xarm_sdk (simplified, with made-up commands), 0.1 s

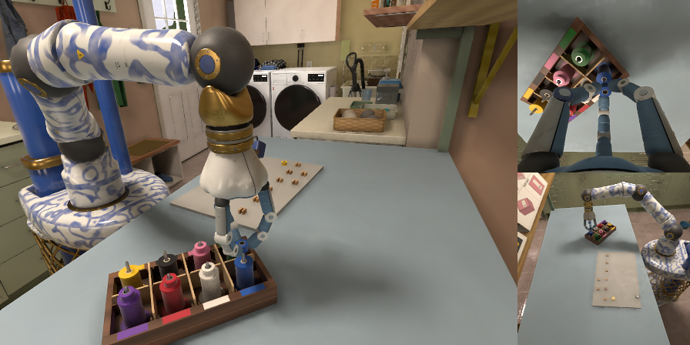R 635 -50 103, 0 1 -100, 96 -27 0, 13, tips 0 -12 146, 14 8 147, -13 8 146. Base. Camera 876 -316 365, -55 74 -39, 81 58 -5
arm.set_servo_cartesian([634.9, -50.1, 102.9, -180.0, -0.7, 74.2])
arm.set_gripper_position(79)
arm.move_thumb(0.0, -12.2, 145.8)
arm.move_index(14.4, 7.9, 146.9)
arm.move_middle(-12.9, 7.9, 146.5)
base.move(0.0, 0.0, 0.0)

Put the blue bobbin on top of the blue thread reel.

arm.set_servo_cartesian([633.2, -47.7, 100.7, -181.0, -0.9, 74.2])
arm.set_gripper_position(1)
arm.move_thumb(0.0, -0.5, 139.9)
arm.move_index(-3.6, -1.3, 136.9)
arm.move_middle(4.1, -2.1, 136.5)
base.move(0.0, -0.1, 0.0)
